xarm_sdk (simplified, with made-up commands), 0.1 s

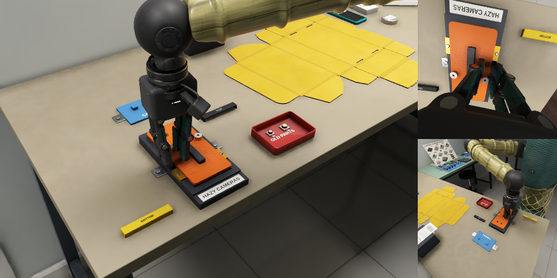R 721 115 50, 0 0 -100, 1 100 0, 21. Base. Camera 205 328 536, 67 -37 -64, -48 -88 1
arm.set_servo_cartesian([721.5, 115.0, 50.0, -179.8, 0.1, 179.6])
arm.set_gripper_position(161)
base.move(0.0, 0.0, 0.0)

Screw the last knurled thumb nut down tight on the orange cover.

arm.set_servo_cartesian([721.7, 114.8, 49.8, -179.8, 0.1, 179.1])
arm.set_gripper_position(62)
